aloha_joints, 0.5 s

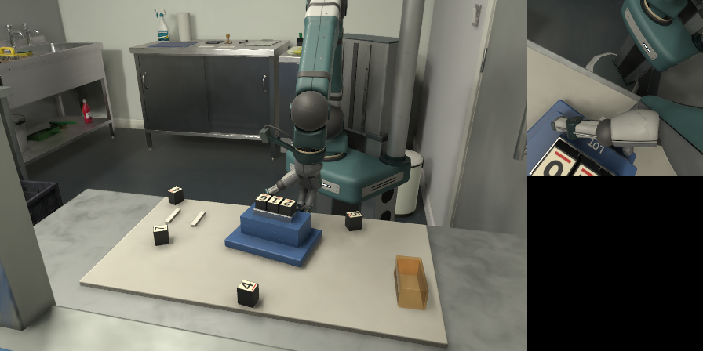R joints -41 14 111 60 -160, 408 267 868, 52 17 -84, -78 -31 -54, 14, tips 89 9 102, 19 43 118, 6 33 87. Torso joints 472. Base. Camera 915 849 1321, -54 -73 -41, -80 60 -2
[-0.713, 0.241, 1.938, 1.041, -2.786, 0.14, 0.089, 0.009, 0.102, 0.019, 0.043, 0.118, 0.006, 0.033, 0.087, 0.472, 0.000, 0.000, 0.000]

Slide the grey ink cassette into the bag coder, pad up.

[-0.723, 0.153, 1.880, 1.185, -2.792, 0.14, 0.088, 0.009, 0.103, 0.020, 0.043, 0.117, 0.006, 0.033, 0.087, 0.472, 0.000, 0.000, 0.000]
